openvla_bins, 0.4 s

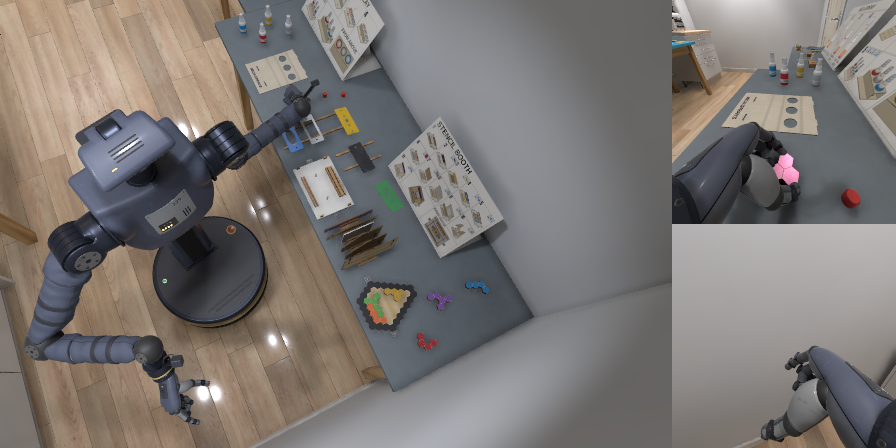R -378 499 1225, 58 41 70, -15 90 -40, 58, tips 15 -4 124, 15 96 126, 6 43 74, -10 40 66, -21 39 59. L -138 -533 1814, 31 -14 94, 76 64 -16, 27, tips 15 -17 124, 15 -74 125, 6 -44 71, -10 -40 63, -21 -39 57. Base. Camera 2351, 9 -34 -94

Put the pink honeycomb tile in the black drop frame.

128 128 128 128 128 128 156 128 128 128 128 128 128 128 128 128 128 128 128 128 128 128 139 121 93 127 130 135 32 128 128 128 128 129 127 128 128 124 128 128 124 128 128 126 128 128 128
